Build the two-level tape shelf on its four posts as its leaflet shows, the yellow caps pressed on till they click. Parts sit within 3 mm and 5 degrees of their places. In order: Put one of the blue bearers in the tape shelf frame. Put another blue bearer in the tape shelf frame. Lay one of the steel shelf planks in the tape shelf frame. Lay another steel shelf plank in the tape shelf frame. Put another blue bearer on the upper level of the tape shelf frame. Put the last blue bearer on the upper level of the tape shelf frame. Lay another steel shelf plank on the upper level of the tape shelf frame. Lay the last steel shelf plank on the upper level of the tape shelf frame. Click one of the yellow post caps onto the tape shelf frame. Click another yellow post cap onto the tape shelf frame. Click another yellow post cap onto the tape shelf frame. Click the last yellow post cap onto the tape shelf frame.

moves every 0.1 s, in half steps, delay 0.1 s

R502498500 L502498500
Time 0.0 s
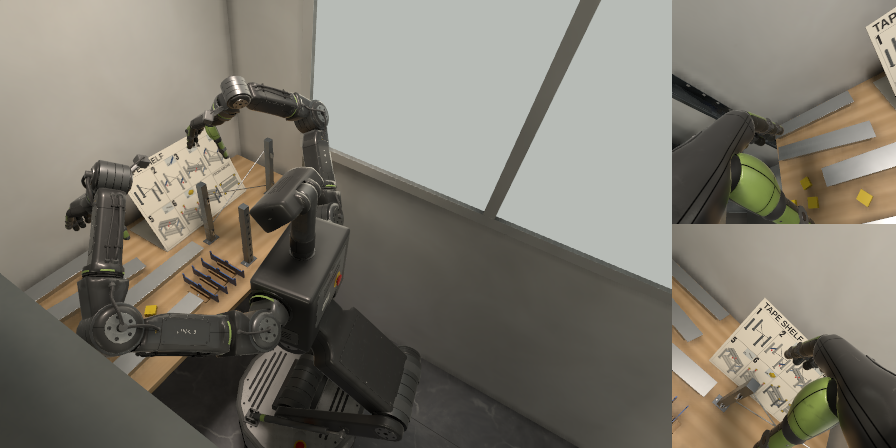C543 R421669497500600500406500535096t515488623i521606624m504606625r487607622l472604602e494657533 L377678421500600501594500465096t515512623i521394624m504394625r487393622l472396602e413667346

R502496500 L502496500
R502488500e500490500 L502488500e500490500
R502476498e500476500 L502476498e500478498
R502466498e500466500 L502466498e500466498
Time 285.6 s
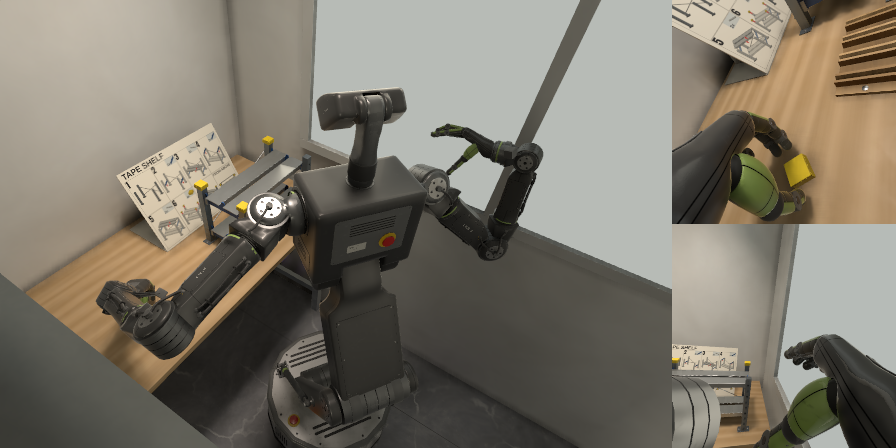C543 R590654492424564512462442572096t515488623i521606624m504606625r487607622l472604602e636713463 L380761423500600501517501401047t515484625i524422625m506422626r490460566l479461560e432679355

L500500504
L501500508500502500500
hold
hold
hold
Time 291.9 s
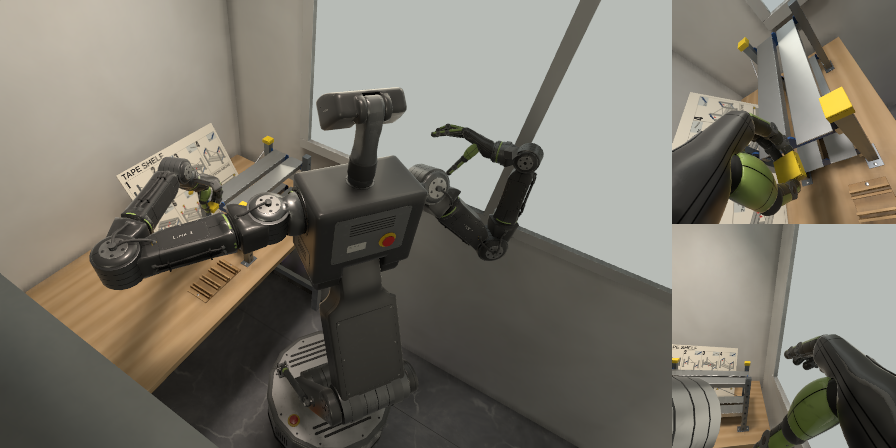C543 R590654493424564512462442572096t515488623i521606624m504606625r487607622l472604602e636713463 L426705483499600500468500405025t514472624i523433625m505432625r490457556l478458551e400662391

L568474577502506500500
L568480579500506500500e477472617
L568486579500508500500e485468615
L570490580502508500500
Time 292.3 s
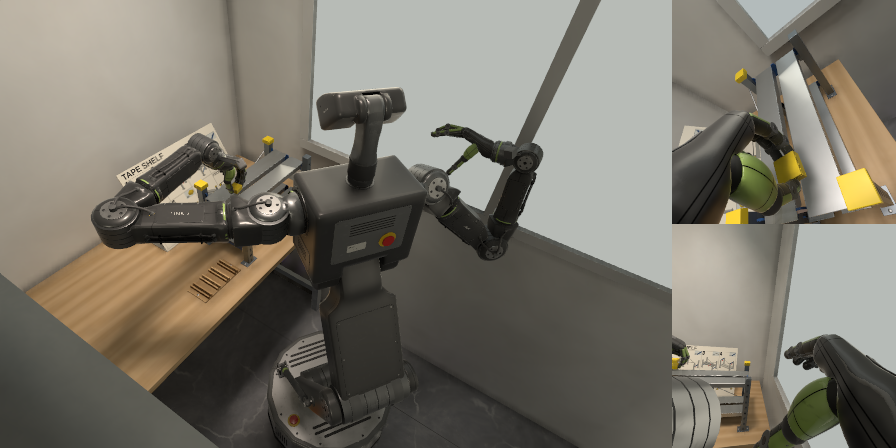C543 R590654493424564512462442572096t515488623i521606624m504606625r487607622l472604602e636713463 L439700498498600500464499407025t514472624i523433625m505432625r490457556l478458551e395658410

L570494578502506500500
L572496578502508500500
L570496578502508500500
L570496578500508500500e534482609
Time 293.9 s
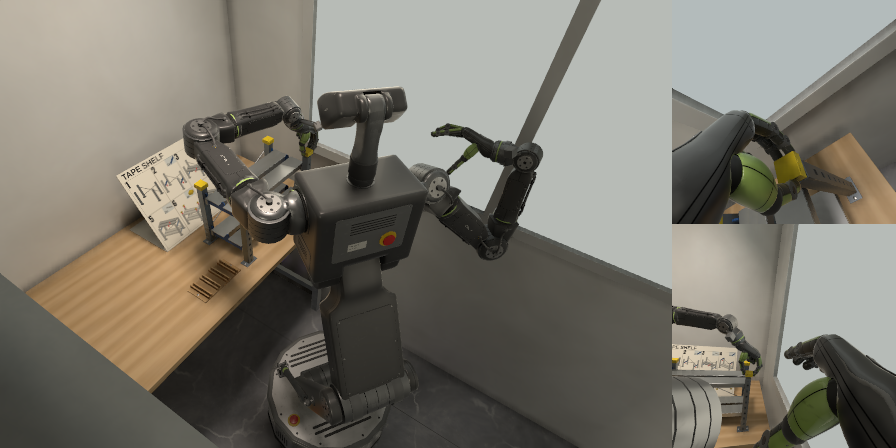C543 R590654493424564512462442572096t515488623i521606624m504606625r487607622l472604602e636713463 L490700553498600500450499413025t514472624i524433625m506432625r490457556l478458551e422651480

hold
Lt503472490i498515495m500514495
hold
L496496496
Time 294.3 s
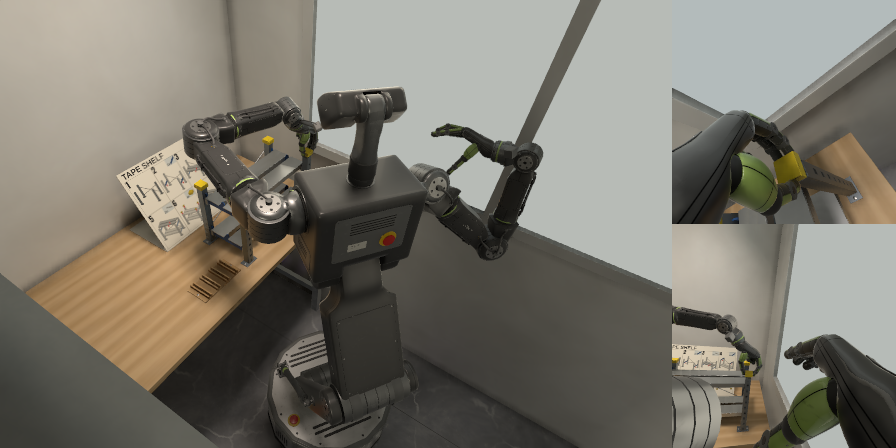C543 R590655493424564512462442572096t515488623i521606624m504606625r487607622l472604602e636713463 L490700553498600501450500413025t514473624i524433625m506432625r490457556l478458551e422651480

L496494494
hold
hold
hold
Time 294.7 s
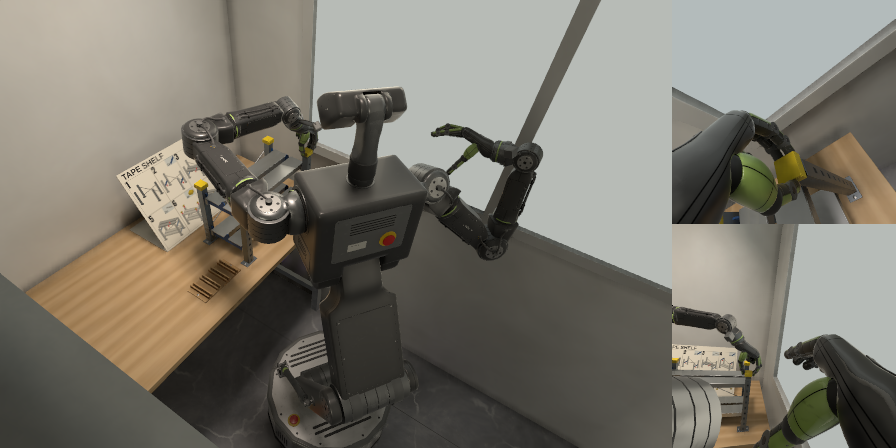C543 R590654493424564512462442572096t515488623i521606624m504606625r487607622l472604602e636713463 L490700553498600501450500413025t514473624i524433625m506432625r490457556l478458551e422651480

L498500498
L498504498498496498500
L500506498496492498500
L500508498496492498500
L500508498498494498500
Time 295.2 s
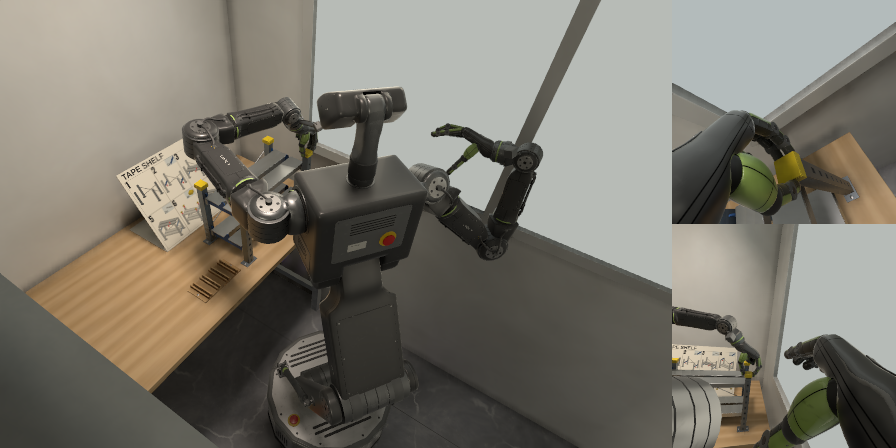C543 R590654493424564512462442572096t515488623i521606624m504606625r487607622l472604602e636713463 L490701553499600499453499412025t514473624i524433625m506432625r490457556l478458551e422651480

L498510498498496498500
L498510498
L498510498
L500508498
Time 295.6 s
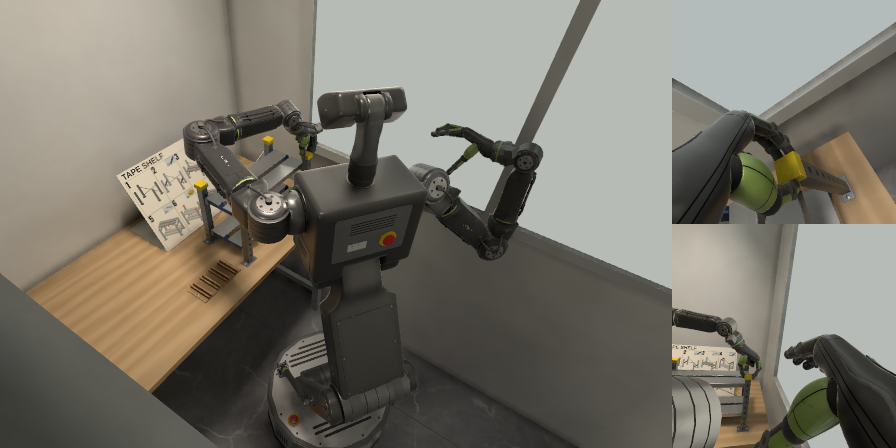C543 R590654493424564512462442572096t515488623i521606624m504606625r487607622l472604602e636713463 L490704553501600497455498411025t514473624i524433625m506432625r490457556l478458551e422652480

L500508498t504472490m499513495
L498510498
L498510498
L498512496
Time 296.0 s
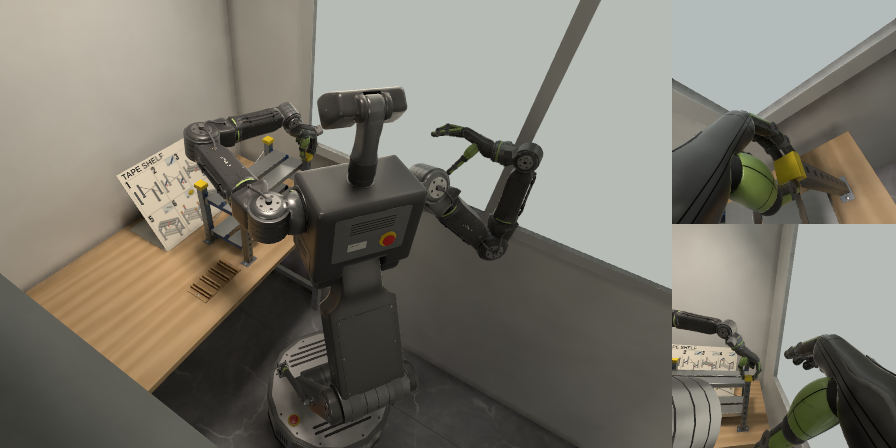C543 R590654493424564512462442572096t515488623i521606624m504606625r487607622l472604602e636713463 L490705553501600498455498411025t514473624i524433625m506432625r490457556l478458551e422653480

L498516496t505470489m500514495
L498520498
L498522496
L498526496t505469488i498515495
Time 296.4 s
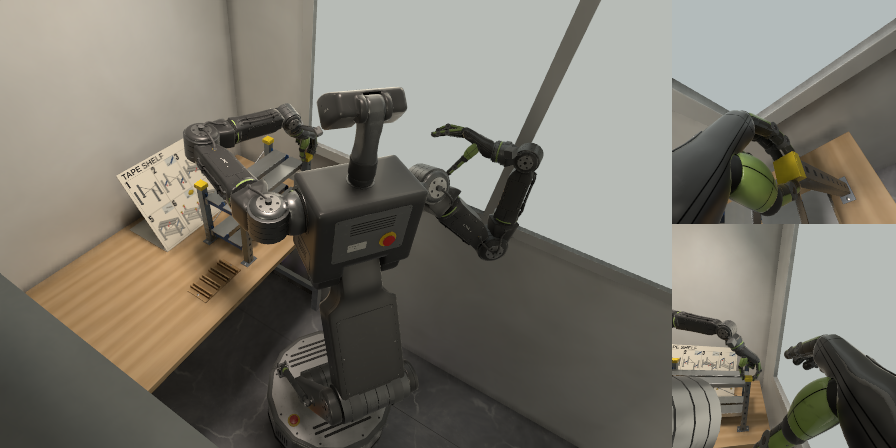C543 R590654493424564512462442572096t515488623i521606624m504606625r487607622l472604602e635713463 L490706553501600499455499410025t514473624i524434625m506433624r490457556l478458551e422654480

L498500500498500500500
hold
hold
hold
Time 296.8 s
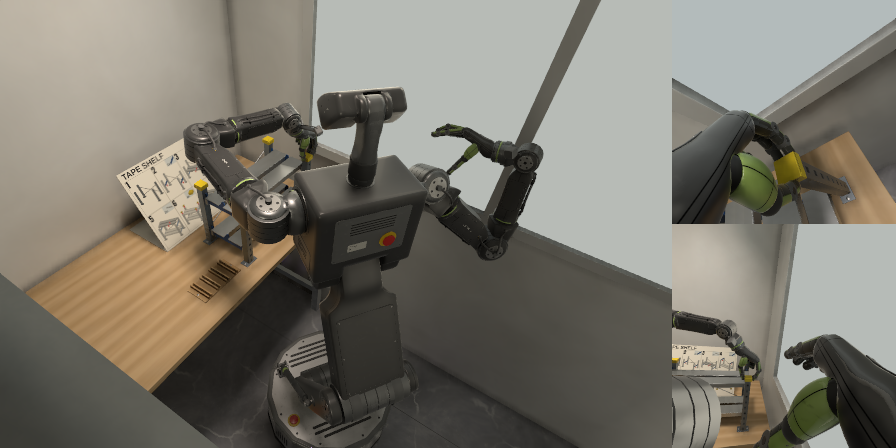C543 R590654493424564512462442572096t515488623i521606624m504606625r487607622l472604602e635713463 L490706553501600498455499411025t514473624i524434625m506433625r490457556l478458551e422654480

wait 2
L498500496
L498496496t504469488i497514496
L498492496
L498490496
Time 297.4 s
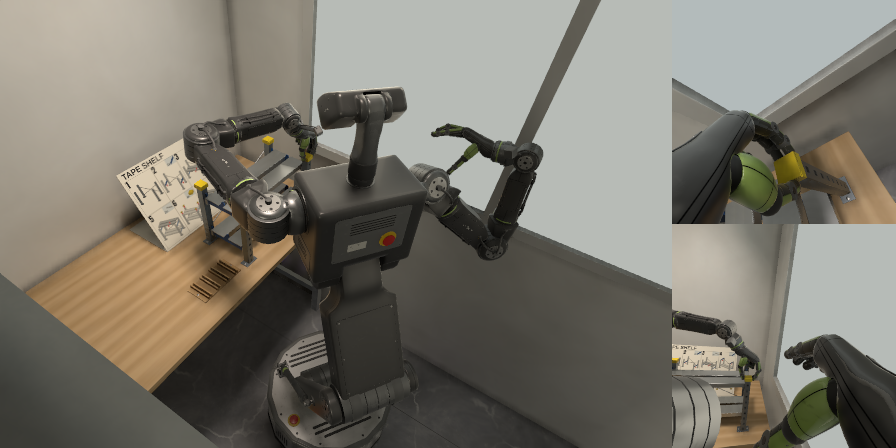C543 R590655493424564512462442572096t515488623i521606624m504606625r487607622l472604602e636713463 L490705553501600498455499411025t514473624i524434625m506432625r490457556l478458551e422654480

L498488498
L498498496t504471489
hold
hold
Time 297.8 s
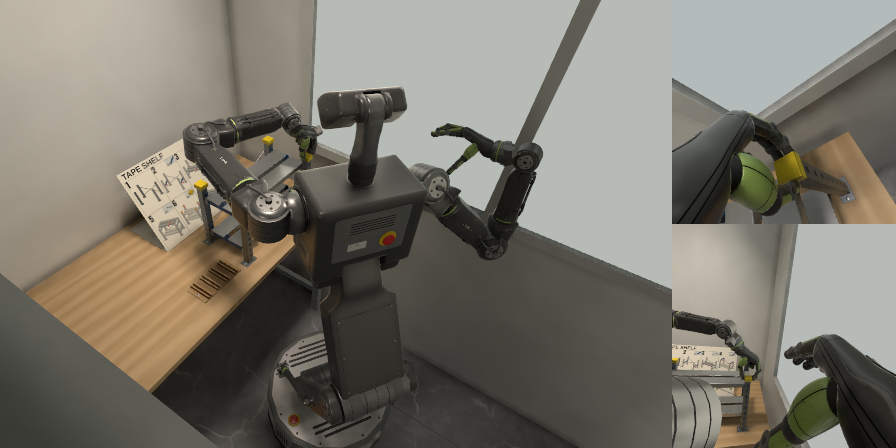C543 R590654493424564512462442572096t515488623i521606624m504606625r487607622l472604602e636713463 L490705553501600498455499411025t514473624i523433625m506432625r490457556l478458551e422654480

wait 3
Lt503475491i499512496m500512495
L498496498t501489498i500505499m500505499
Lt500501500i500499500m500499500
Lt500503500i499497500m500497500
Lt500504500i499495500m500496500
Lt501508500i500493500m500493500r500502504l501502502
Lt501506500i500495500m500496500l500501503
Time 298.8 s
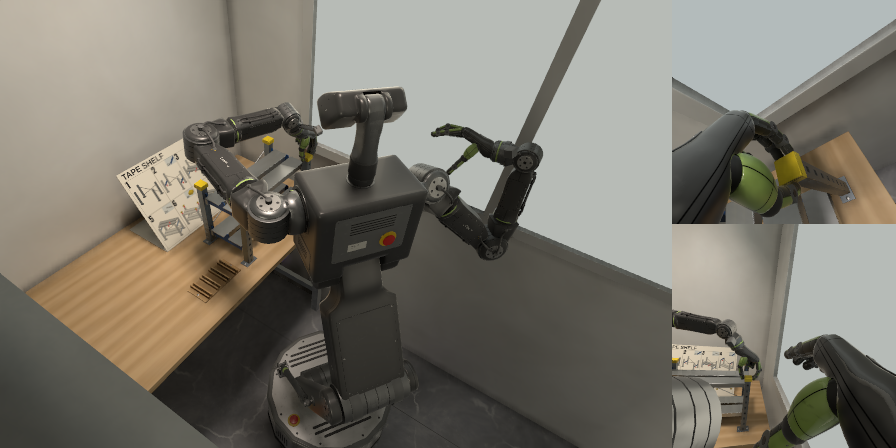C543 R590654493424564512462442572096t515488623i521606624m504606625r487607622l472604602e636713463 L490705553501600498455499410033t514477624i523429625m506428625r490457556l478458551e422654480

Lt501503500i501498500r500502507l501502506
Lm500501500r500500504l500500504
Lr500500504l500500502
Ll500500502
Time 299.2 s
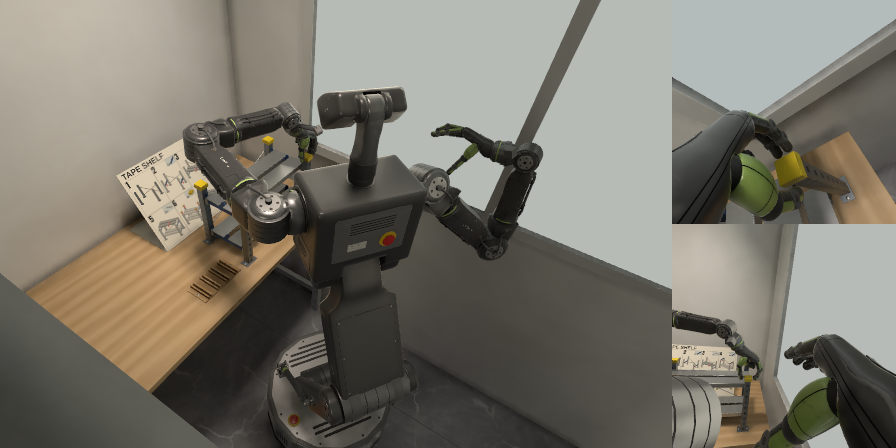C543 R590654493424564512462442572096t515488623i521606624m504606625r487607622l472604602e635713463 L490705553501600498455499410041t515481624i524425625m506425625r490459562l479460556e422654480

Lr500500502
Lr500500502
Ll500500501
Lr500501501
Lt500504500i500496500m500496500
L498488498t500515500i500485500m500485500l501501501
L498476496
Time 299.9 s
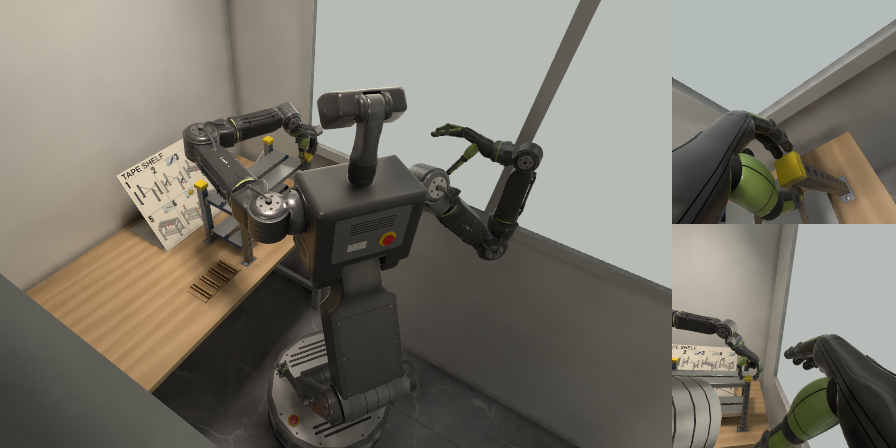C543 R590654493424564512462442572096t515488623i521606624m504606625r487607622l472604602e636713463 L490705553501600498455499411042t515481624i524425625m506425625r490460566l478460559e422654480

L496462494
L493454489
L478454468
L462460441
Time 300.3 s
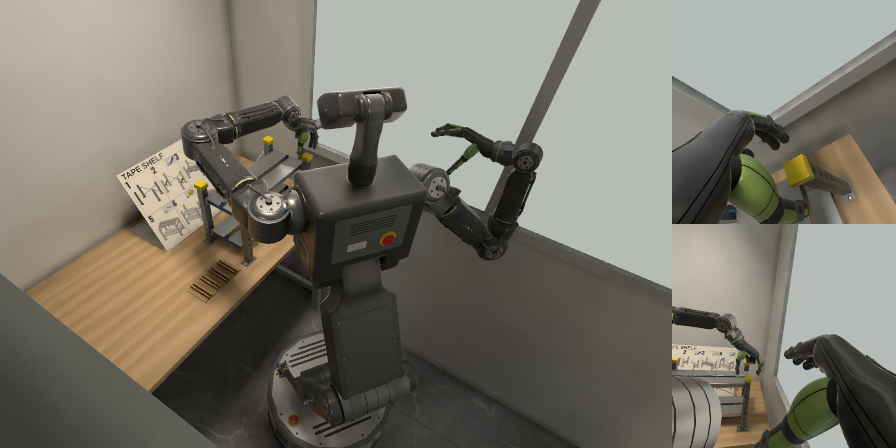C543 R590655493424564512462442572096t515488623i521606624m504606625r487607622l472604602e636713463 L489697551501600498455499411070t515496624i524411625m506411625r490460566l479461560e420650477

L452464424
L448462416e447478428
L450460414500500500500
L454458416502502502500
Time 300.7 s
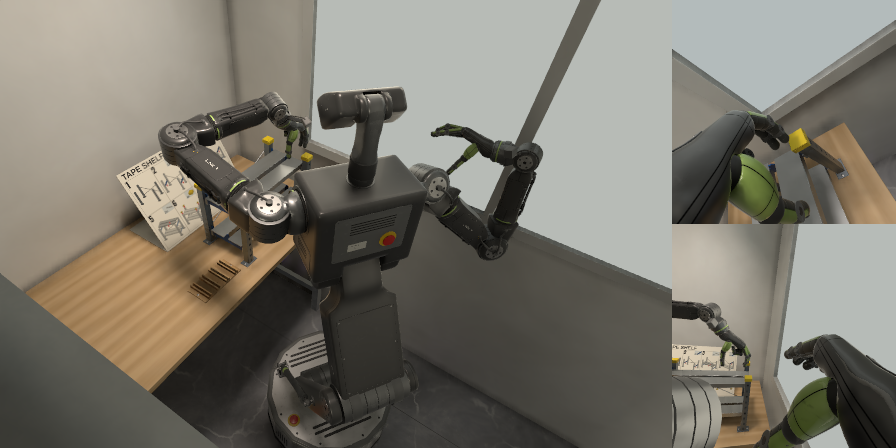C543 R590654493424564512462442572096t515488623i521606624m504606625r487607622l472604602e636713463 L480690537501600499455499411070t515496624i524411625m506411625r490460566l479461560e411647466

L458460423
L461466431
L470474448
L480482466
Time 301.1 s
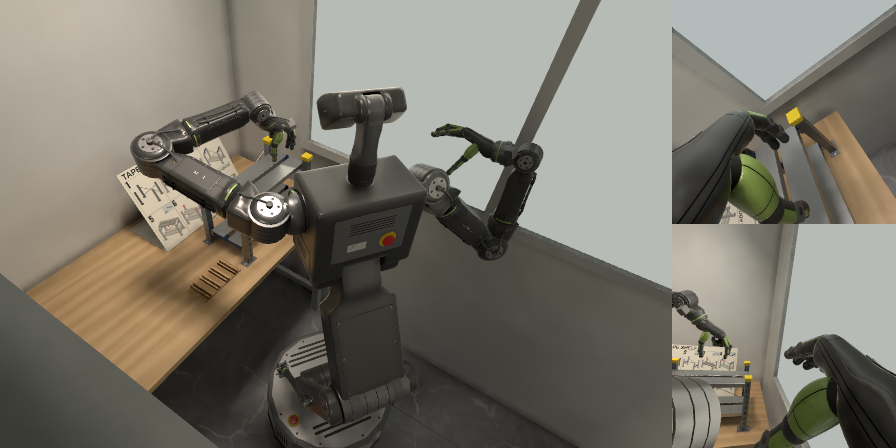C543 R590654493424564512462442572096t515488623i521606624m504606625r487607622l472604602e636713463 L471682520500600500455500411070t515496624i524411625m506411625r490460566l479461560e402645450

L489490485
L496496496500500500500
hold
hold
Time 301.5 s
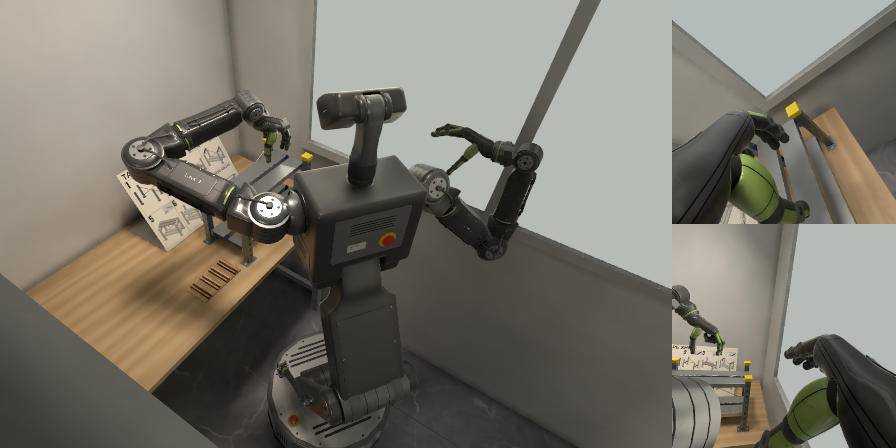C543 R590654493424564512462442572096t515488623i521606624m504606625r487607622l472604602e636713463 L468679516500600500455500411070t515496624i524411625m506411625r490460566l479461560e400645445

hold
hold
hold
L498500500
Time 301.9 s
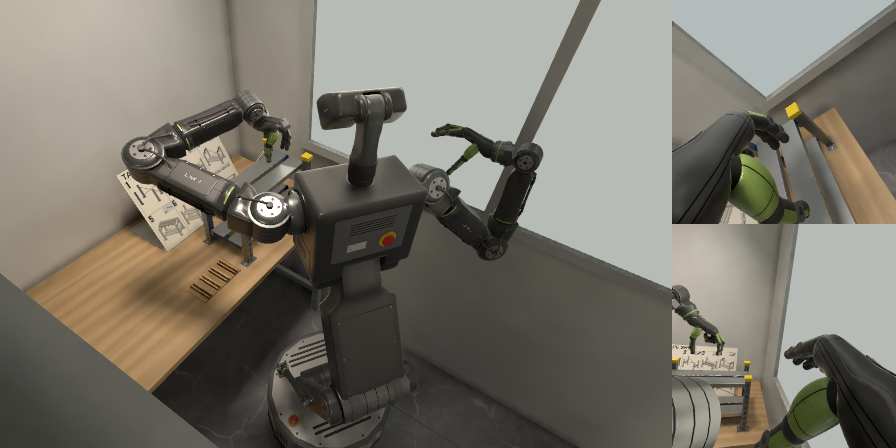C543 R590654493424564512462442572096t515488623i521606624m504606625r487607622l472604602e636713463 L468679516500600500455500411070t515496624i524411625m506411625r490460566l479461560e400645445

hold
hold
L498498500
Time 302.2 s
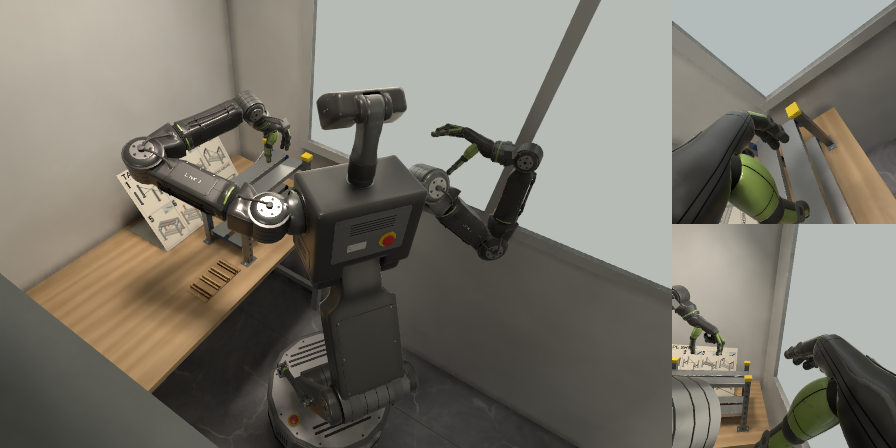C543 R590654493424564512462442572096t515488623i521606624m504606625r487607622l472604602e636713463 L468679516500600500455500411070t515496624i524411625m506411625r490460566l479461560e400645445

done
